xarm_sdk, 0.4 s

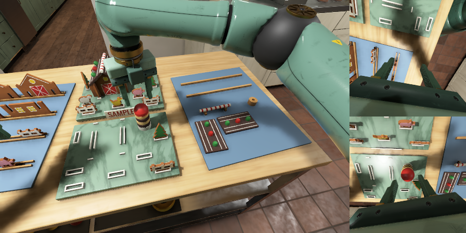R 528 17 148, 0 0 -100, 26 -96 0, 55. L 418 328 152, -1 0 -100, -100 3 1, 70. Base. Head -12 49. Camera 175 -15 454, 65 -13 -75, -20 -98 0
right.set_servo_cartesian([528.3, 17.3, 147.6, 179.8, -0.2, 15.3])
right.set_gripper_position(423)
left.set_servo_cartesian([417.9, 328.2, 152.3, 179.7, -0.2, -91.7])
left.set_gripper_position(540)
base.move(0.0, 0.0, 0.0)
head.move(-11.6, 48.8)

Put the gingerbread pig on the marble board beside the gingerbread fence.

right.set_servo_cartesian([528.1, 17.7, 179.6, 179.7, -0.1, 15.3])
left.set_servo_cartesian([426.5, 402.4, 111.5, 179.7, 0.5, -92.9])
head.move(-11.5, 48.7)
